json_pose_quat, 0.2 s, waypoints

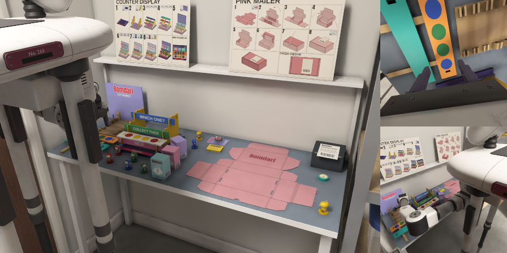R 645 304 79, 16 0 -99, 99 0 16, 68. Base. Camera -439 -775 737, 80 43 -41, 46 -89 -4
{"arm": {"position": [0.645, 0.304, 0.079], "rotation": [0.056, 0.704, 0.706, 0.056], "gripper": 0.068}, "base": [0.000, 0.000, 0.000]}

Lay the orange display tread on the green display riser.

{"arm": {"position": [0.650, 0.330, 0.073], "rotation": [0.054, 0.703, 0.706, 0.058]}}
